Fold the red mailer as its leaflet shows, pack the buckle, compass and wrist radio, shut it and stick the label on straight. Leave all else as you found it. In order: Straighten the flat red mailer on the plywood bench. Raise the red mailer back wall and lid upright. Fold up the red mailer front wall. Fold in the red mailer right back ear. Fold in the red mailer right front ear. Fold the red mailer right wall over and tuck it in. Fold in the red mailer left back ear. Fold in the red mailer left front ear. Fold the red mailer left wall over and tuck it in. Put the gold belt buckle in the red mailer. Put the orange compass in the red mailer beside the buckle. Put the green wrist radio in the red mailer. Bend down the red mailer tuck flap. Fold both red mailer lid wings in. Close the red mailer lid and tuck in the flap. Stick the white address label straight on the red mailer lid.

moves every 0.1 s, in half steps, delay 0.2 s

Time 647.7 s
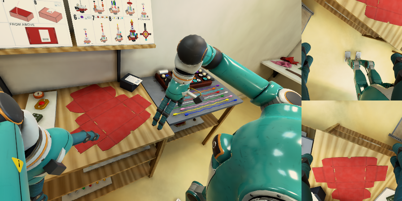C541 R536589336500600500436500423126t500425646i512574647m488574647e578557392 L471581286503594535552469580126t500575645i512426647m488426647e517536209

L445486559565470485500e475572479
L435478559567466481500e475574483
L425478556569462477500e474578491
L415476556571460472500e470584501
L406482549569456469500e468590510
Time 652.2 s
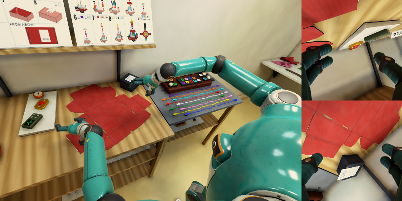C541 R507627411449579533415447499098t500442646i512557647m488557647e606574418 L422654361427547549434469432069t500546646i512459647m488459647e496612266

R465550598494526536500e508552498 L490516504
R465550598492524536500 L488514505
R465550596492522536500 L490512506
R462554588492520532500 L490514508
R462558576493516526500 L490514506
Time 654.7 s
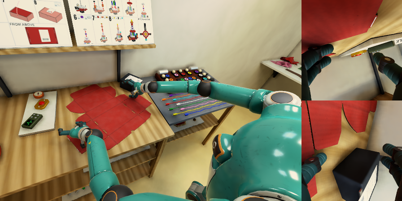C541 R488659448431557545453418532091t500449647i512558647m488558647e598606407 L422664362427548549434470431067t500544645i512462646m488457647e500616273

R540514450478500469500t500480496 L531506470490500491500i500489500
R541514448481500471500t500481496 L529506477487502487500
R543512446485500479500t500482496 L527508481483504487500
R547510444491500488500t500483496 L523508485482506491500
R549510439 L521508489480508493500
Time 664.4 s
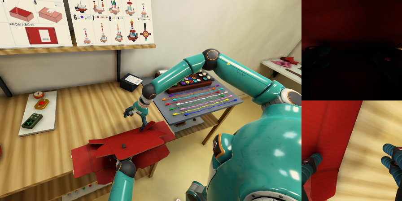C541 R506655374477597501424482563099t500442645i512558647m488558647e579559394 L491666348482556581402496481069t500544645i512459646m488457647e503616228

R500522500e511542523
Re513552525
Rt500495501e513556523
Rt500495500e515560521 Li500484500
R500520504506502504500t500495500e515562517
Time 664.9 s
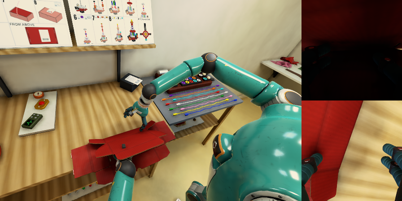C541 R506655374477597500424482563098t500442646i512558647m488558647e582567399 L491666348482556581402496480069t500544645i512458646m488457647e503616228

Re515566513
Re517568511 Li500483500
R502522502t500495499e516570507
Re516570501
R502522504e516572497
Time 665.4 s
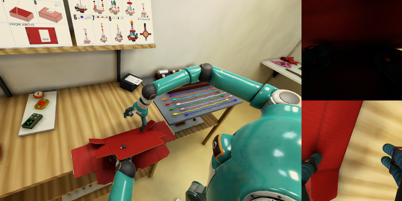C541 R506655374477597501425482563099t500441646i512558647m488558647e586582403 L491666348482556581402496480070t500544645i512458646m488457647e503617228

R502522504e516572491
Rt500494500e515572487
R502522504e513572481
Rt500496500i500499500m500499500e513572477
R505504516502504510500t500507500i500491500m500491500e526554499 Lt500500501i500483500
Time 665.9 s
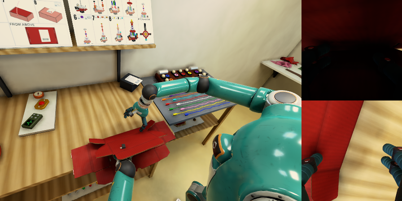C541 R505655374476597501425481563098t500442646i512558647m488558647e589598401 L491666348482556581402496480070t500544645i512457647m488457647e503616228

R510476532499510522500t500510500i500489500m500489500
R508450546494514532500i500489500m500489500
R503436552488516537500t500506500i500489500m500489500
R501450556484518537500t500504500i500489500m500489500
R497466560480518537500t500504500i500488500m500488500 Li500484500
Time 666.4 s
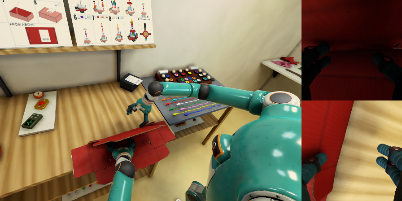C541 R507649379465594499431475568079t500451646i512548647m488548647e597609404 L491666348482556581402496480070t500544646i512457647m488457647e502616228

R493482564480516537500t500506500i500495500m500495500
R491496567480512535500t500508500i500495500m500495500
R499504566483508529500t500510500
R511506570491502522500t500503499i500494499m500494499
R539502566514486507500t500501500i500499500m500499500 Li500485500
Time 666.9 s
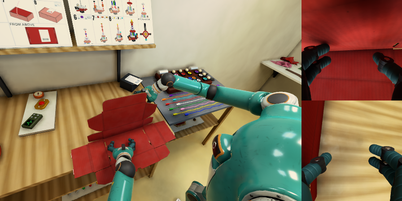C541 R505640395435576490452469582060t500459646i512536647m488536647e614615411 L491666348482556580402496481070t500544646i512456647m488457647e502616228

R571500561539468486500t500502500
R589498554551456473500t500503500i500501500m500501500
R590498548551452471500
R584500530549448474500 L509506490494502504500
R574498506547444478500e539450522 L515478479492502506500
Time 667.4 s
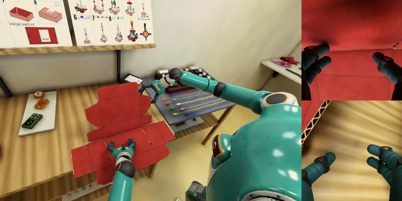C541 R518640412437578493437455564051t500465646i512533647m488533647e628610419 L491666348482556580402496481070t500544646i512456647m488457647e502616228

R563498481545440486500 L520462461489510519500i500489499
R556496459544438492500 L525458445486522535500i500506500
R549504441542436492500 L531480434482530543500i500512500
R543500436540436494500 L531490434480532545500i500513500
R539502430540436494500 L529498434478534545500
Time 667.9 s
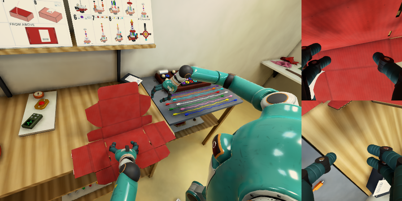C541 R538639412451587502413451500050t500466646i512533647m488533647e639599424 L495659340480560578402482489077t500544646i512444647m488457647e501608222

R534506424538434492500 L529498434478536545500
R510516415531442486500 L529498434478536545500
R477530407525456479500 L529500432478536543500
R442540413513476471500 L527516441480532539500
R416546426501500470500 L522538451482528535500
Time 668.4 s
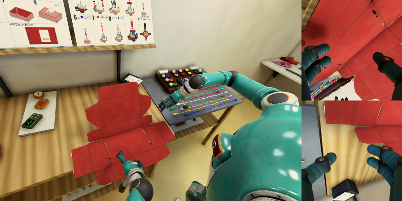C541 R548640392455589506430469436050t500466646i512533647m488533647e639596425 L503657322477566572421444526070t500544646i512456647m488457647e501593212

R407550435495514470500 L514558469489520523500
R405550437495518470500 L505566490
R407550439495518472500 L502550500498502500500
R411548442497516474500 L500522500
R430552453497514480500
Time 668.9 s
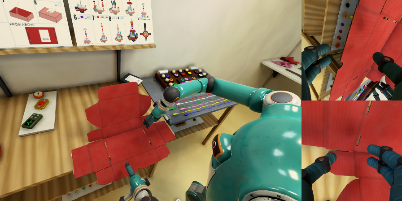C541 R527652372480598508426490434050t500466646i512533647m488533647e600602409 L508668311475569568446432549070t500544646i512456647m488457647e504594208

R457560472499508488500
R479558489500504494500
R492542498
R500528500
R504528502
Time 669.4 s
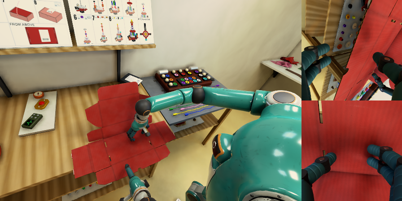C541 R512667361498600507419503441050t500466646i512533647m488533647e581605388 L508671311475570567446432550070t500544646i512456647m488457647e504595208

R504530504
Ri500504503
hold
Ri500505504
Ri500506504m500502501
hold
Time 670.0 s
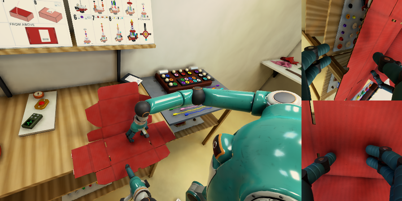C541 R511668361496600506419500441048t500465645i512530644m488532646e581606388 L508671311475570567445433550070t500544646i512456647m488457647e504596208

R506530506i500507504
Rt500502500i500508504m500503501 L494500504
hold
Ri500509504 L496500502
Ri500510505m500503501
Rm500504501
Ri500511505 L496498506t500505500i500495500m500495500
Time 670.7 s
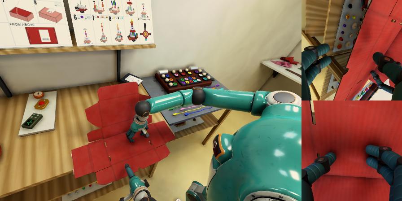C541 R511668361496600505419500441048t500465645i512530645m488532646e581606388 L508671311475570567445433550070t500544646i512456647m488457647e504596209

Ri500512505 L489496523502500500500t500514500i500487500m500486500
Ri500513505 L482492541504498498500t500517500i500481500m500481500
L478490549t500516499
Ri500515504 L478484547500500498500
L482470535492500494500
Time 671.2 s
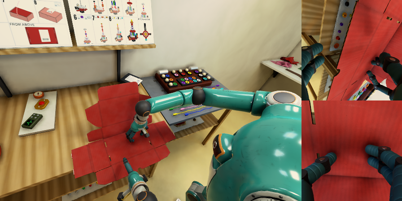C541 R511668361495600505419499441049t500466645i512530646m488535647e582606388 L506669317475569569444432548099t500558646i512442647m488442647e503597211

Ri500516504m500499500 L485456523482500491500
Ri500517504m500499500 L485450521475502489500t500500499
Ri500518504 L481450525473502487500t500499500m500501500
L478454533473502487500
Ri500519504m500498500 L474460541477502489500m500506501
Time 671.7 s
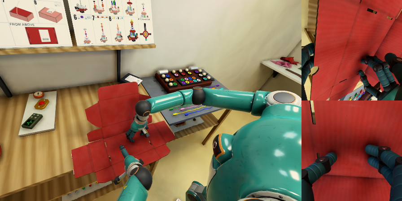C541 R511668361495600505419499441048t500467645i512530646m488535647e582606389 L502659324481579559440443557112t500564645i512437647m488433646e496589222

L472468547479502489500m500508502
Rt500499501i500520504m500498499 L468476550482500491500t500501500m500510502
Ri500521504m500498499 L467484554484500493500m500511502
L467494554488500495500i500501500m500512502
Ri500522503 L469504554490500495500m500512503
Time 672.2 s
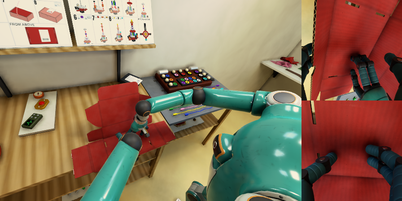C541 R511668361495600505419499441047t500467646i512530646m488533647e582606389 L496651335490590543436461566113t500564645i512436647m488432645e489581238

Rt500498500m500501500 L470512550492500496500i500502500m500512503
Ri500522503 L472518541494500498500m500512503
Rt500497500i500523503 L476522533496500498500
Ri500523503 L479524529m500511502
Ri500523503 L483520523498498500500
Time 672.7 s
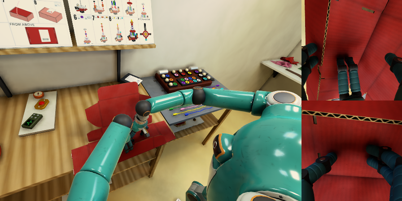C541 R511668361495600505419499441048t500467646i512531646m488533646e582606389 L491652346495594535435470570111t500565645i512437647m488436646e488583253

Ri500524503 L494502500500498502500
L507484476506500504500i500502500
R504532502506502496500 L516480459508498504500i500501500m500507501
Ri500525502 L516488457m500505501
L509512472486500493500i500499500m500502501
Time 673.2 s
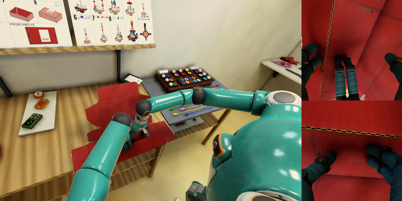C541 R511668361495600505419499441049t500465646i512531646m488533646e582606389 L491652346494593535435469570108t500565645i512438647m488442647e488583254

Rt500499499 L501540486465502484500m500501500
L498554498455502478500m500499500
L498556502455502478500m500498500
Rt500501500 L498550502463502482500m500498500
L498546500471502487500m500499500
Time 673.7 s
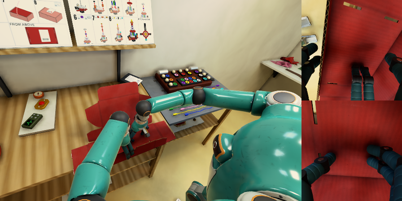C541 R511668361495600505419499441051t500465645i512532646m488533646e582606389 L494658340506599512434495575108t500564645i512437647m488441647e488584258

L496534500484502493500m500499500
Ri500524503 L498524502
L496522500
R504524502 L498528498
R516494509506496496500e505490518
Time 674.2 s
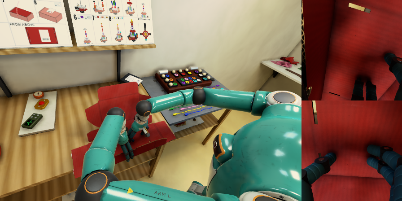C541 R511668361495600505419499441050t500466645i512533646m488533646e582606389 L494666340514599496435512575109t500564645i512437647m488438647e490589271

R531462518506486498500 Lm500500499e500506508
R540450532510466503500i500509500
R550460544512448509500i500486498 Lt500504500m500501500
R554482545514438509500i500480498
R550490546514436509500i500482498 Lt500505500
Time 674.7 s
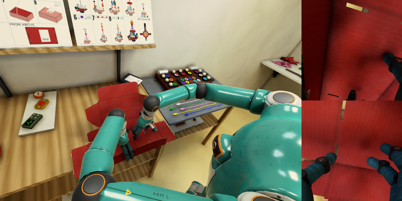C541 R519660366491599509431500428060t500466645i512554649m488533646e587603397 L494666340512599498435509575108t500562645i512437647m488437646e490589270

R548492544516438507500
R550494544518438507500
R550494542520438507500 Lt500506500
R548496544524440507500
R540502548526442505500 Lt500507500
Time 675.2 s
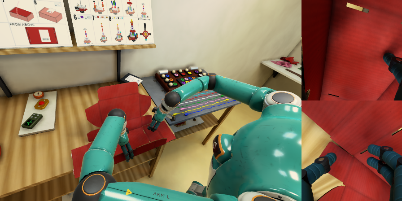C541 R533657378474596515483511402050t500466645i512534647m488533646e605598414 L494666340512599498435509575108t500562646i512437647m488437646e490589270

R529514551524448505500 Lm500501501
R498532548514468503500 Lt500507499
R472544539506486500500 Lt500508499m500502501
R473532523 Lm500502501
Lt500508498
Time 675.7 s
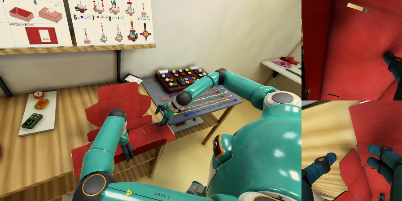C541 R539660390462591519523529407050t500466645i512533647m488533646e621593422 L494666340512599498435509575109t500563646i512437647m488436647e490588270

R496504502 L498526498
hold
R492502498 Lt500509498
R471502485498502500500
R450500470
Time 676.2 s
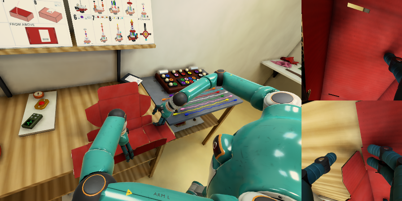C541 R537662392462591519524530407050t500466645i512533647m488533646e619595422 L494666340512599498435509575109t500563646i512437647m488437647e490588270

R464494458494500498500 Lm500502500
R490488450488498495500e473494489
R501486446484500493500e480490493 Lt500505499
R499486444482500491500t500501501 Lt500504499
R489488444477502489500
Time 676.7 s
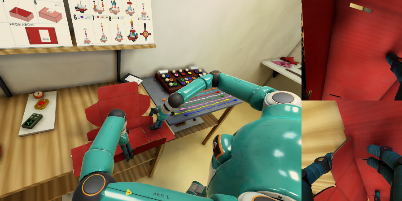C541 R531660381464592514524523406050t500465645i512533647m488533646e611596418 L494666340512599498435509575112t500566645i512437647m488438647e490589270

R475490447475506489500 Lm500499500
R462494454476510491500 Lt500503500
R452498462478512491500 Lt500502500
R445502473484516495500t500502499
R441508485492518496500 Lm500501500
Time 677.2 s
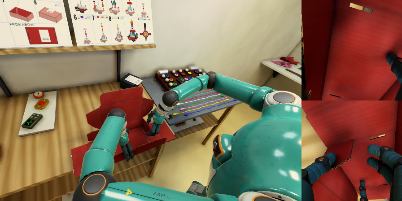C541 R526657367473596496520501402051t500465646i512533647m488533646e603596414 L494666340512599498435509575112t500566645i512437647m488437647e490589270

R442512497494518498500 Lt500501500
R452512506496516500500 Lt500501501
R494504508500502500500
R538496506504486502500 Lt500501501
R561494509508478504500t500499500 Lt500501501
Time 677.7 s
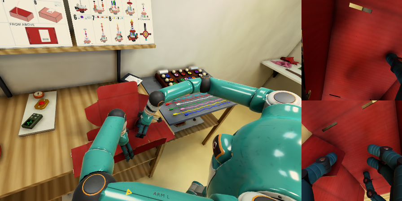C541 R513659364475596493505494400049t500467645i512533647m488533646e593598405 L494666340512599499435509575111t500566645i512437647m488437646e490589270

R563496515510480503500
R558500529514482503500 Lt500500501
R556504539518488507500 Lm500501501
R564504539519504511500
R576502530513522515500
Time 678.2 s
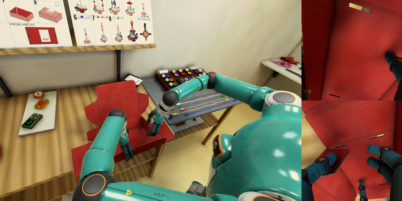C541 R529657369472596498522505403049t500467645i512533647m488533646e603596414 L494666340512599499435509575111t500565646i512437647m488437646e490588270

R583504514505540522500 Lt500500499
R586508498497552528500
R587510486492556532500 Lt500499500m500502500
R583508480491552530500
R553506479493534520500
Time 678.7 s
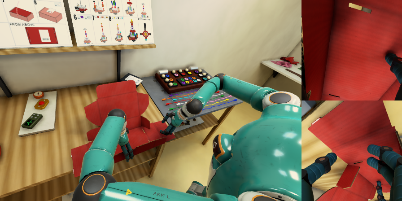C541 R550658373455588515489511401049t500467645i512533647m488533646e623600421 L494666340512599499435509575111t500565645i512437647m488436647e490589270

R521506479
R507508480
R507508480
R507508480 Lt500498502
R507508478500500500500e491526484
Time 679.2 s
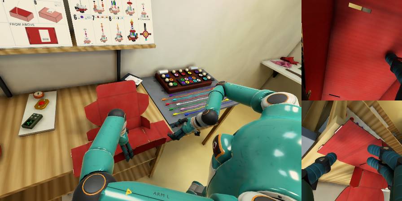C541 R561659367448583521468504405049t500467645i512533647m488533646e631611419 L494666340512599499435509575111t500565645i512437647m488437646e490589270

R505508472500498500500e518576459
R505508474e554630421 Lm500501501
R505506474500498502500e578658374
R505508480500502500500e576648344
R483508483500504498500e520592379
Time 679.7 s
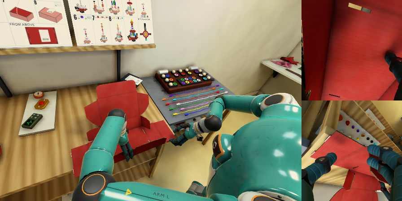C541 R563660361448583520469504405049t500467645i512533647m488533646e635628409 L494666340512599499435509575110t500564646i512437647m488437647e490588270

R453506480e461536438
R437502491498502498500e443508477
R444502511496504496500 Lt500497500
R456502532492508494500 Lm500501500
R462502546488510493500e473484521
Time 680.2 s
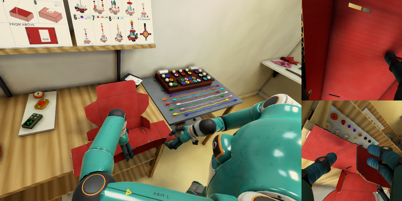C541 R554661357449584521467503406049t500467645i512533647m488533646e637649384 L494666340512599499435509575110t500564646i512437647m488437647e490589270

R456502544483512487500e459480518
R444500537481516483500m500499500e436480503
R435500519481522479500 Lt500497502
R434500503483526475500m500498501
R437500483485528475500e403466479 Lt500495502
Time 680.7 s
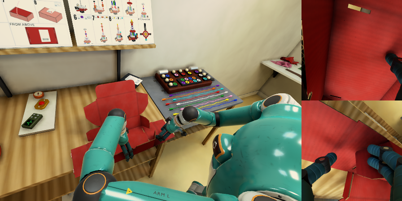C541 R542661366462592514456495410049t500467645i512533647m488533646e625645386 L493666341512599499435509575111t500566644i512437647m488438647e490589270

R446500469487530479500m500501501e411458488 Lt500494502m500499500
R454500460491528482500m500501500e425458488 Lt500493502
R468500464495520486500i500503500e443464491 Lm500501500
R500500496502498500500i500503500e498478532 Lt500492502
R534504530507478516500i500503500e552488576
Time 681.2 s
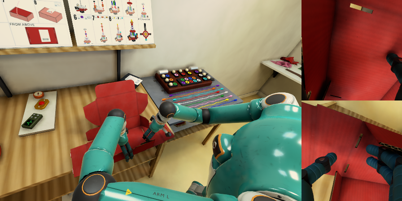C541 R529661360484598509434496425048t500467645i512531647m488533647e602636382 L493666340512599499435509575113t500567645i512437647m488436646e490589270

R554504543511468523500i500503500e585484596 Lt500491503
R560504537515468525500e594484585 Lt500490503m500503501
R563504517519470525500
R566504499523472525500i500499500 Lt500490502
R564502493533466514500
